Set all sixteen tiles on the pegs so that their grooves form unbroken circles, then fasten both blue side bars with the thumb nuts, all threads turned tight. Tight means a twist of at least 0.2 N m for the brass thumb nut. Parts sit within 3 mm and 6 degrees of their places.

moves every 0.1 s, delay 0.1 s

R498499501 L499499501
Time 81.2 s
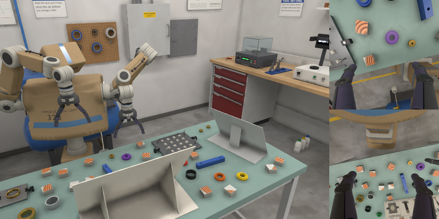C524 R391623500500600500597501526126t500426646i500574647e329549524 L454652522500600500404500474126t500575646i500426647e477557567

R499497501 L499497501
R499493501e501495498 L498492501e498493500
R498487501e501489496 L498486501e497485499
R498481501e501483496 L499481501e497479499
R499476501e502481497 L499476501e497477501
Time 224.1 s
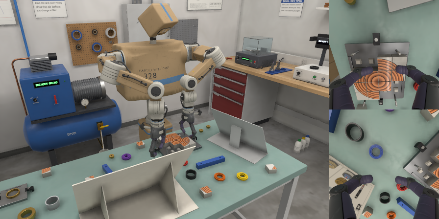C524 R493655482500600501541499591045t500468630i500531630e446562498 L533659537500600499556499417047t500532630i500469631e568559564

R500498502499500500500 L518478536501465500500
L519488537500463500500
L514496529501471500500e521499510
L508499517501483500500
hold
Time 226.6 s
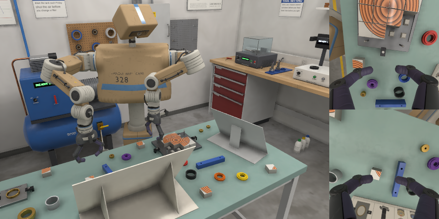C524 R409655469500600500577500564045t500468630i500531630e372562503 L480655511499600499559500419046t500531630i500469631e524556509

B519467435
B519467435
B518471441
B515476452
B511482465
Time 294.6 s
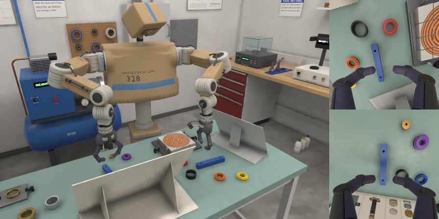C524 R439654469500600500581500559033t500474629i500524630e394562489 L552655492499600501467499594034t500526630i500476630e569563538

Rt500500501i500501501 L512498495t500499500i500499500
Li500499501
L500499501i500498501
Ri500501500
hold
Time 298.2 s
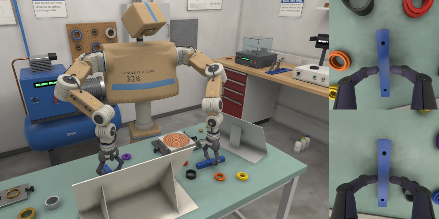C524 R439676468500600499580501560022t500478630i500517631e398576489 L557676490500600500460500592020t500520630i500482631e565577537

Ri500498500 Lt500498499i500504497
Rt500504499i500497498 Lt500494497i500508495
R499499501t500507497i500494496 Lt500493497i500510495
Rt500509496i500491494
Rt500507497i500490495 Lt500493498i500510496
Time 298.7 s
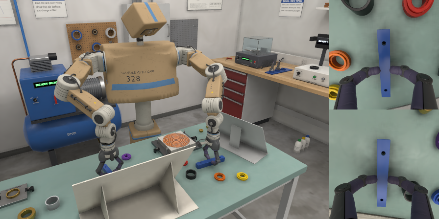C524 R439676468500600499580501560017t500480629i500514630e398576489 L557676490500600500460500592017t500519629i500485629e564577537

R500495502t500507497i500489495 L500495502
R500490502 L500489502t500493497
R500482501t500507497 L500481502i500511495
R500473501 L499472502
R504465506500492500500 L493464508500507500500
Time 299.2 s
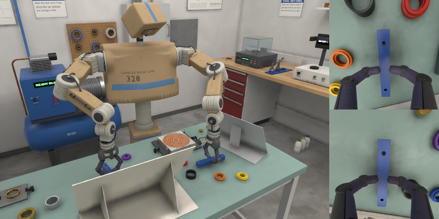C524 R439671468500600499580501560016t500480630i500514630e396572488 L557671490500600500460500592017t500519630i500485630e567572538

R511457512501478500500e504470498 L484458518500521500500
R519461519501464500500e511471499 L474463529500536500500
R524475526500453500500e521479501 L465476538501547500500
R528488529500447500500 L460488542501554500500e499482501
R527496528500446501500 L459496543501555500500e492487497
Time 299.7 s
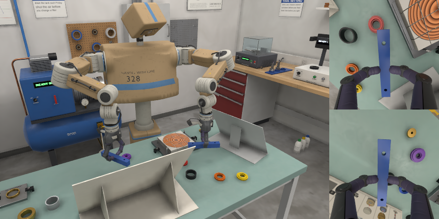C524 R447655477500600499533501594016t500480630i500514630e402559488 L544655503500600499517501599016t500519630i500485630e573559541

R528497528500446500500 L459498542501555500500e487490494
R527498529501445500500 L461500541501553500500e483494492
R527497529501446500500 L466498535501546500500
R527499529500446500500 L473498528501535500500
R527499529500446499500 L484498517501521500500
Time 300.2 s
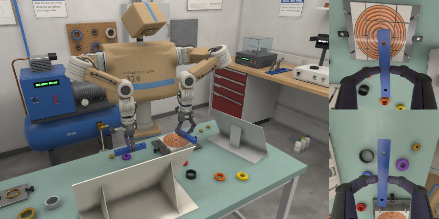C524 R462655492500600500438500578016t500480630i500514630e418555491 L525655522501600499589500545016t500519630i500485630e565555538

R527498528500446499500 L493499508501509500500
R526497527500448500500
R525498526500451500500
R521498523500458499500
R516498518500467499500 L499498501500500501500
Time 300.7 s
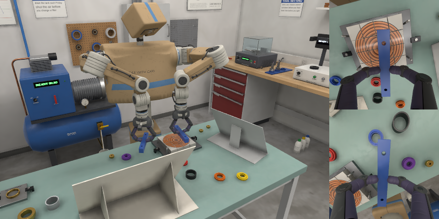C524 R476655507499600500400499493016t500480630i500514630e434552498 L522655525501600500594500533016t500519630i500485630e564555537

R509498511500479499500
R503498505500491499500
hold
hold
hold
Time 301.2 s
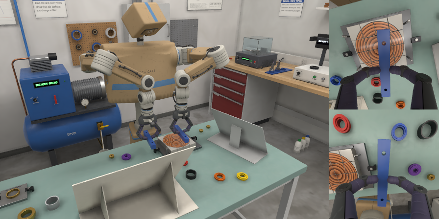C524 R480655510500600500406500467016t500480630i500514630e437552499 L522655525500600500594500533016t500519630i500485630e565555537

hold
hold
hold
R498498500
hold
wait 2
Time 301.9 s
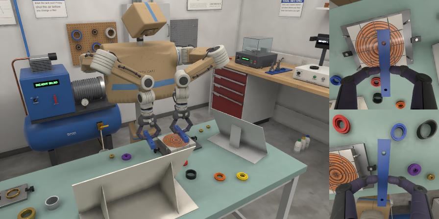C524 R480655510501600500406501467016t500480630i500514630e437552499 L522655525500600500594500533016t500519630i500485630e565555537

B499501505
B498504519
R500498502500500501500 B496508537
B494510549
B493510552
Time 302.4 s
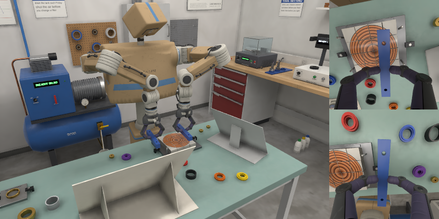C524 R489655514500600500409500458016t500480630i500514630e448552500 L529655533500600500591500542016t500519630i500485630e571555549

B495509545
B497506529
R497499498
hold
hold
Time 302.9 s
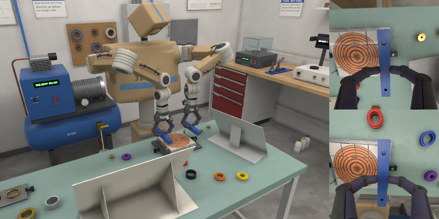C524 R497655519500600500413500450016t500480630i500514630e458552500 L536655541500600500587500550016t500519630i500485630e576555561

hold
hold
R498504503 L498505503
R495511504500501500500 L497511503500501500500
R494513504 L496513503
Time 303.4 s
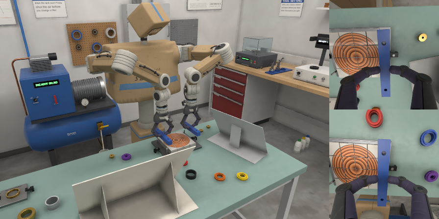C524 R497657520499600500413500451016t500480630i500514630e458554500 L536658542500600500587500549016t500519630i500485630e576557560

R495511504500501500500 L497511504500501500500
R497506504
L498500502
hold
hold
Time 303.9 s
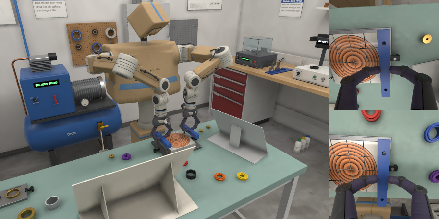C524 R496661521499600500412499452016t500480630i500514630e459557500 L535661543499600500587501549016t500519630i500485630e575560560

hold
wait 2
R500502501 L500502501
R500506501 L501505501
R500506501 L500506501
R499504501 L499504501
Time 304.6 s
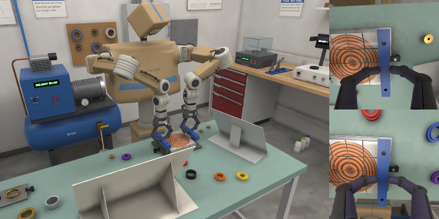C524 R496663521499600500413499452016t500480630i500514630e460559501 L536663543499600500587501549016t500519630i500485630e576562560

R499501501500501499500
hold
L499498501
hold
hold
R499502501 L499501501
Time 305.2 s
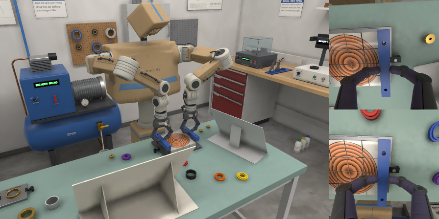C524 R496664521500600500412500452016t500480630i500514630e459559500 L535664543499600500587501549016t500519630i500485630e576563560

R498505501 L499504501500501500500
R498504501 L499504501
R499502500 L499502501
L499501501
R499500501
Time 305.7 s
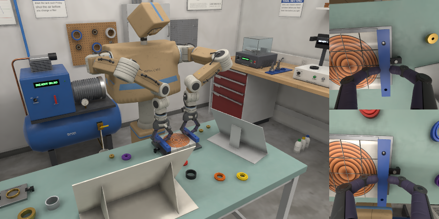C524 R496667521500600500412500452016t500480630i500514630e460561501 L536667543499600500588501548016t500519630i500485630e575565559

hold
hold
hold
L498498500498500499500
L498498501497500498500
hold
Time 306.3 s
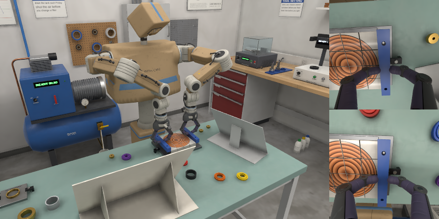C524 R496667521500600500412500452016t500480630i500514630e460561501 L535667543500600498588501548016t500519630i500485630e575565559

L499498502
L499498500
L498498498
L498498500
L498498502
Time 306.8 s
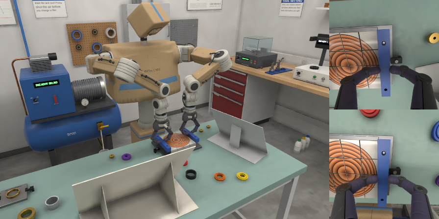C524 R496667521500600500412500452016t500480630i500514630e460561501 L535667542501600498588500548016t500519630i500485630e574565559

L499498501
L501498500
hold
L499498501
hold
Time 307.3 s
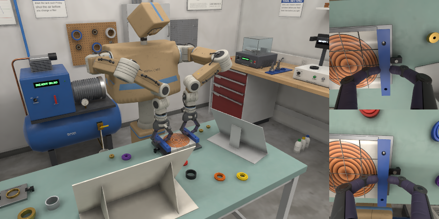C524 R496667521500600500412500452016t500480630i500514630e460561501 L536667543501600498588500548016t500519630i500485630e575565559

hold
hold
R499501501 L499502501
R499504501e500508500 L499505501
R499504501e498511498 L499505501
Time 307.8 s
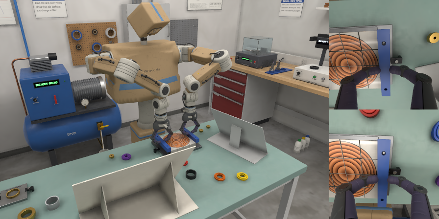C524 R496668521500600500412500452016t500480630i500514630e460563501 L535668543501600498588500548016t500519630i500485630e575566559

R499503500e498510498 L499503501e500503499
Re499506499 Le499500498
hold
hold
hold
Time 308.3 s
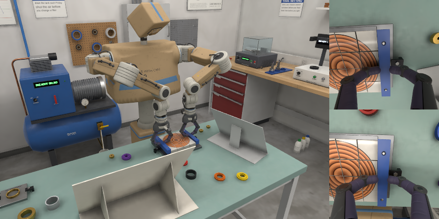C524 R496669521500600500412500452016t500480630i500514630e459565500 L535670543501600498588500548016t500519630i500485630e574566559

Rt500505498i500491496 Lt500495498i500509496
Rt500502499i500497498 Lt500498499i500503498
Rt500499500i500501500 Lt500501500i500499500
Rt500497500i500503500 Lt500503500i500497500
Rt500495500i500505500 Lt500505500i500495500
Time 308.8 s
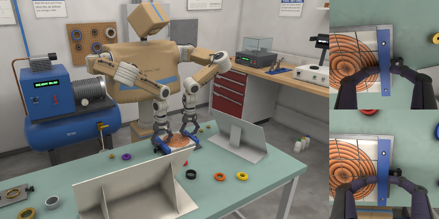C524 R496669521500600500412500452019t500479630i500515631e459565500 L535670543501600498588500548019t500520630i500484631e574566559

R498497501t500494500i500510500 L499497501t500506500i500491500
R499494501t500497500 L499494501
R499490501 L499490500
R499484500 L499484501
R498478500 L499478502
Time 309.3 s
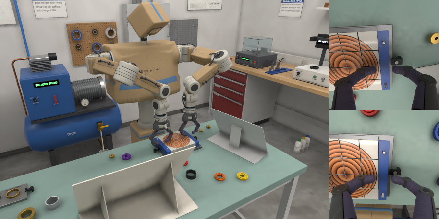C524 R496666521500600500412500452033t500474630i500524631e459562499 L535667543501600497588500548034t500526630i500476631e575563559

R494472499 L503472503
R489470496 L508469505
R484480494 L513479508
R483492493 L515492509
R488498495 L510498506
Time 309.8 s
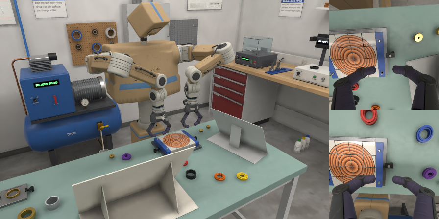C524 R491655519500600500412500452034t500474630i500525631e452554495 L540655545501600497588501548034t500526630i500475631e581555565

L503499503
hold
hold
hold
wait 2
Lt500501502i500498502
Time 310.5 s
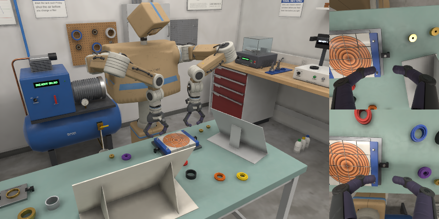C524 R489655518500600500412500452034t500474630i500525631e451554495 L542655546501600498588500548035t500526631i500475631e582555565

Lt500510510i500488510
Lt500524515i500470516
Lt500539514i500463514
Lt500536506i500468506
Lt500523500i500479500
hold
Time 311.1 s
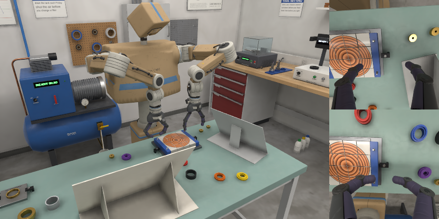C524 R489655518500600500412500452034t500474630i500525631e451554495 L542655546501600498588500548124t500571647i500431648e582555565

Lt500503499
hold
Rt500498502i500502502
Rt500490510i500512510
Rt500476516i500530517
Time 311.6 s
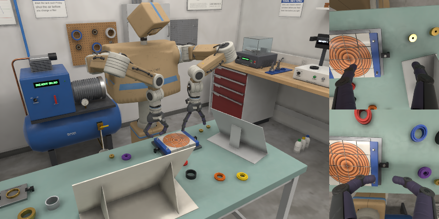C524 R489655518500600500412500452037t500473632i500526632e451554495 L542655546501600498588500548126t500574646i500426647e582555565

Rt500462514i500537514
Rt500464506i500531506
Ri500521499
Rt500490498
hold
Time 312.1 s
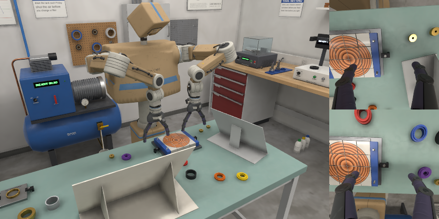C524 R489655518500600500412500452126t500428647i500571647e451554495 L542655546501600498588500548126t500574646i500426647e582555565

Ri500502500
R496499502499492500500t500512500i500488500 L492498497500493500500t500488500i500512500e494498495
R490499504499479500500 L480498490501480501500e483500487
R483499506500467500500t500511499i500489499 L467498484501467501500t500489499i500510499
R479499508500458500500t500507499i500490499 L458499480501457501500t500493499i500510499
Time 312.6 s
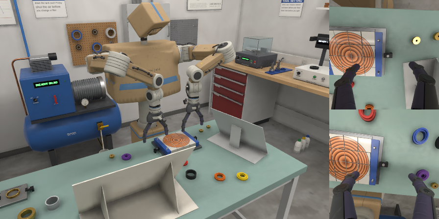C524 R487655519500600500424500435108t500437647i500562647e450552495 L537655543500600499577501564109t500563646i500437647e575556560

R480498508500458500500t500506500i500488500 L458499480501457500500t500494500i500511500
R484498507500466500500t500505500i500487500 L466498484500465500500t500495500i500512500
R490499505500478500500t500506500i500487500 L479498491500478501500t500494500i500512500
R495499503500490500500t500507500i500488500 L491499497499490501500t500493500i500512500
Rt500508500i500488500 Lt500492500i500512500
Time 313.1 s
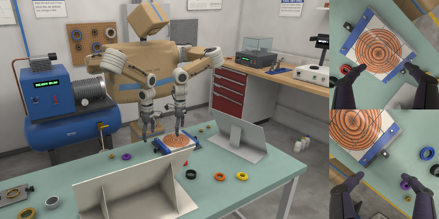C524 R479655521500600499473499404081t500447646i500545646e448550494 L520655535500600500527500596083t500554646i500454647e563560553

Rt500508500i500488500 Lt500492500i500512500
Rt500508500i500488500 L500499501500501500500t500492500i500512500
Rt500508500i500495500 Lt500492500i500506500
Rt500509500i500495500 Lt500492500i500505500
Rt500512500 Lt500489500i500504500
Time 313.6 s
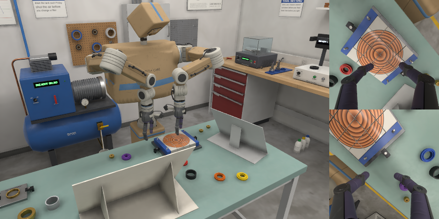C524 R479655521500600499474499404054t500459646i500530647e448550494 L520655534500600500527500596056t500541646i500469647e563560553

R500499502t500504500i500499500 Lt500492500i500501500
R501499502t500503499i500493498 Lt500497500i500507499
Rt500505500i500499500 Lt500496500i500501500
Rt500505499i500495499 Lt500496499i500505499
Rt500509499i500490498 Lt500491498i500511497
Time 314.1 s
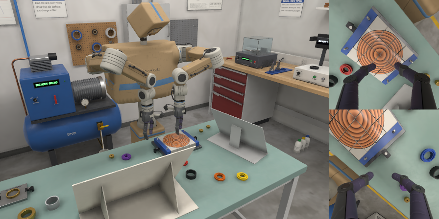C524 R479655521500600499473499404039t500470646i500526646e449550494 L520655535500600500527500596041t500531646i500474646e563560553

Rt500501500i500502501 Lt500498500i500498500
Li500495501 B500500501
B499504508
B498510521
B497517535
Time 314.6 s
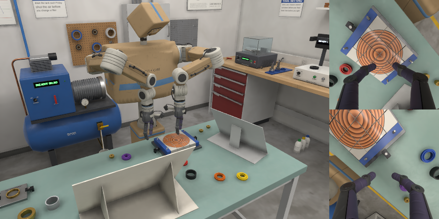C524 R481655522501600500475500403038t500472646i500527647e453550495 L521655536500600500525500597038t500528646i500473646e566560557

B496523548
B495528559
B494532567
B493535572
B492535573
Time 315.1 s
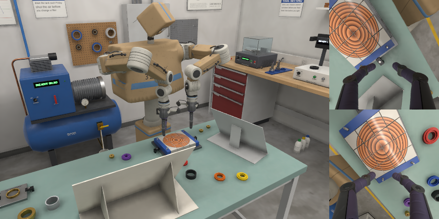C524 R506655536500600500495500400038t500472646i500527647e486550504 L543655557500600500505500600039t500528646i500472646e583560589

B492534572
B493532566
B495528558
B496522546
B497516532
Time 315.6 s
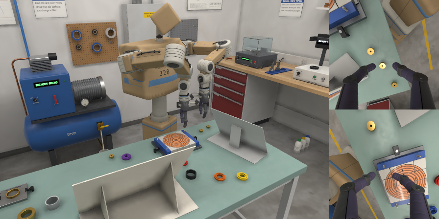C524 R531655558500600499520499402038t500472646i500527647e517550521 L562655588500600500481500598039t500528646i500472646e592560626

B498509519
hold
hold
hold
hold
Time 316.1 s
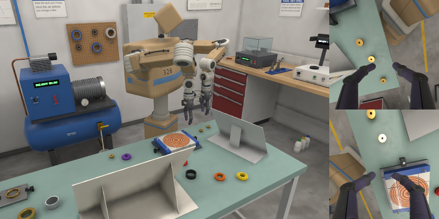C524 R535655562501600500524500403038t500472646i500527647e522550524 L564655594500600500476500597039t500528646i500472646e592560631

hold
R512499506 L511499503
R526499509 L523499503
R538499513 L536499504
R542498515 L543499505
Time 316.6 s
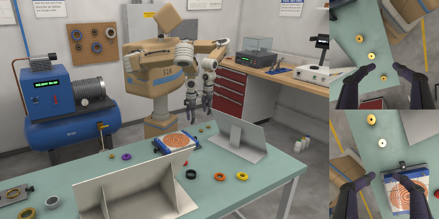C524 R542655565500600500524500403038t500472646i500527647e524551529 L571655594500600500476500597039t500528646i500472646e596560636

R536498513500500500500 L543499506
R526498510 L540498505
R513499505 L531498504
L521498502
L511498500
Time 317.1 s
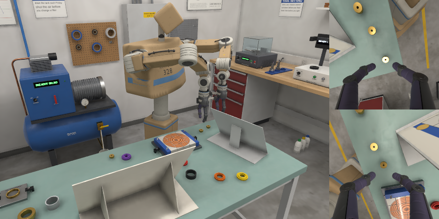C524 R557655570499600500524500403038t500472646i500527647e528553537 L591655597499600500476500597039t500528646i500472646e600559644

hold
hold
hold
hold
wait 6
R498513500 L497512504e500507499
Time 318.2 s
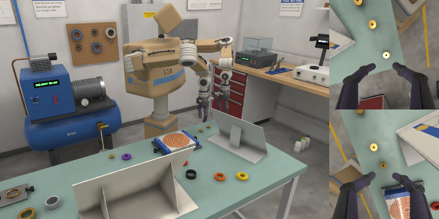C524 R557655570500600500524500403038t500472646i500527647e528553537 L594655597500600500476500597039t500528646i500472646e600559644

R498527501 L495526507e500517498
R499530502 L495530506e500520497
R499526501e503528500 L497526504
R498521501e501528497 L498521502
R498516499e500524497 L498516500
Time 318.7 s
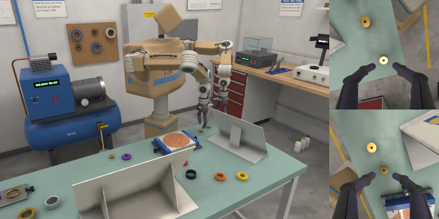C524 R557668571499600500524500403038t500472646i500527647e529566538 L592668600500600500476500597039t500528646i500472646e600567643

R498512499 L498512500
R498509500500501499500 L498509500
R499506501 L499506500
R499504500 L499504500
hold
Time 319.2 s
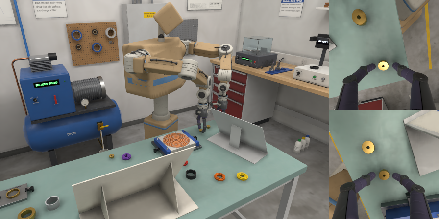C524 R557674571500600500523500403038t500472646i500527647e529571538 L592674599500600500476500597039t500528646i500472646e599571642

hold
hold
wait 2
Rt500504500i500495500 Lt500496500i500505500
hold
Rt500504500i500494500 Lt500496500
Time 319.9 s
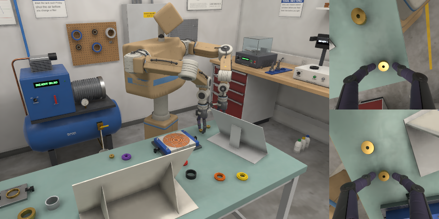C524 R557674570500600500523500403032t500475646i500524647e529571538 L592674599500600500476500597033t500525646i500475646e599571642

Rt500504501i500494500 Lt500496500i500505500
Rt500504501i500495500 Lt500496500i500505500
Rt500505500i500494500 Lt500496500i500505500
Rt500506500i500494500 Lt500496500i500505500
Rt500504498i500495498 Lt500498500i500499500
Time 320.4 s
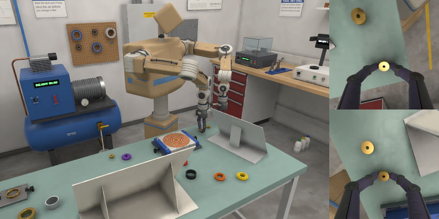C524 R557674570500600500523500403022t500479647i500519648e529571538 L592674599500600500476500597023t500520646i500480647e599571642

Rt500507497i500489495 Lt500497499i500506498
Rt500511496i500483493 Lt500493497i500512495
Rt500511496i500483493 Lt500490496i500517493
Rt500512496 Li500516494
R498496500
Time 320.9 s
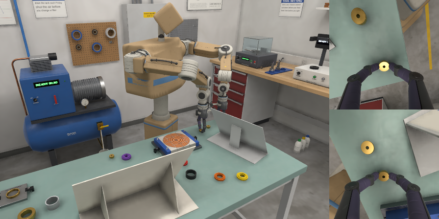C524 R557674571500600500523500403020t500480646i500517646e529571538 L592674599500600500476500597020t500519645i500482646e599571642

R498491500
R499485500 L498495501t500490496i500515495
R499479500 L498489500
R495470500500496500500 L499480500
R486462499500489501500 L498471500
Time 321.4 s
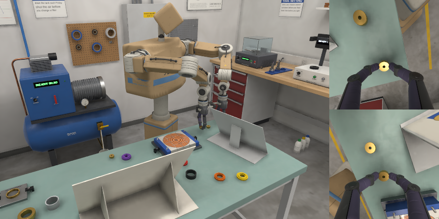C524 R556665570501600500526500403020t500481646i500517646e529564535 L592670599500600500476500597020t500518645i500482646e600569643

R473464498500478501500 L488464499
R458476495500465500500 L471461496500498500500
R449486494500457500500 L455468492501497500500e490480484
R448493494500457501500 L445483491501496500500
R456497495500463501500 L448494492501496500500
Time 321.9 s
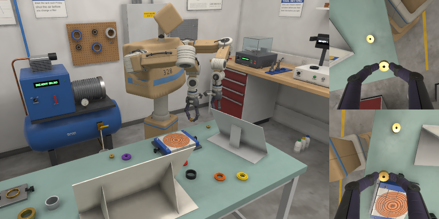C524 R536654568501600500577499436020t500481646i500517646e523552527 L576655597500600500472500596020t500518645i500482646e597559638

R466499496500471501500 L459498493500497500500
R479499498500481501500 L474499496500498501500
R491499500
L497499501
R499499502
